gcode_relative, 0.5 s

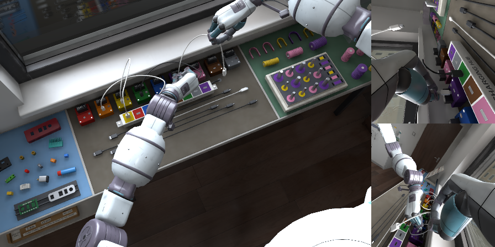R 742 -210 292, -2 35 -94, -5 94 35, 0, tips 24 49 134, 28 65 136, 9 56 79. L 780 -84 91, 79 -5 -61, -5 99 -13, 0, tips 21 -45 155, 25 -65 155, 8 -55 82. Base. Camera 148 151 1299, 34 -14 -93, -39 -92 0

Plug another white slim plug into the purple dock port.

T2 G91 G1 X0.0 Y0.0 Z0.0 A0.0 B0.0 C0.0 S0.2
T2 M100 (thumb) -0.6 1.6 0.9
T2 M100 (index) -0.4 -1.6 0.8
T2 M100 (middle) 0.0 0.3 2.6
